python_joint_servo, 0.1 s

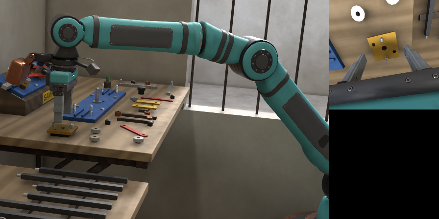R joints -34 39 49 0 91 23, 864 531 57, 1 0 -100, -18 98 0, 82. Camera 250 1839 447, 24 -94 -24, -96 -26 7
arm.servo_j([-0.585, 0.684, 0.851, -0.002, 1.595, 0.405])
arm.gripper.move(0.082)

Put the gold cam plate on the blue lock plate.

arm.servo_j([-0.585, 0.677, 0.910, -0.002, 1.544, 0.406])
